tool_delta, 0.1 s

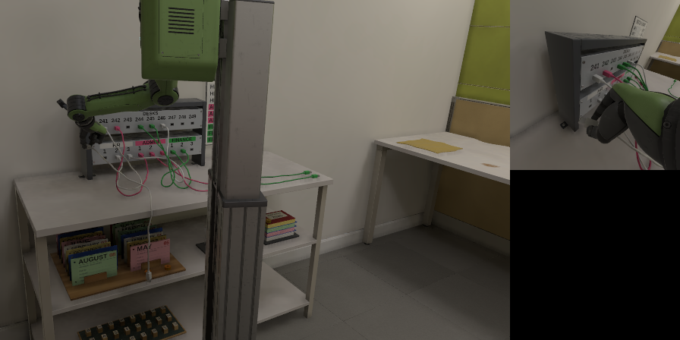R -592 436 1577, -36 90 26, 52 -4 86, 3, tips 16 33 124, 16 58 125, 7 45 63, -10 43 56. Base. Camera 1352, 2 30 95, 100 -7 0

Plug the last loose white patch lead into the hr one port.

R493516531490494523497t503531485i507468483m500500500r500500500 B500500500
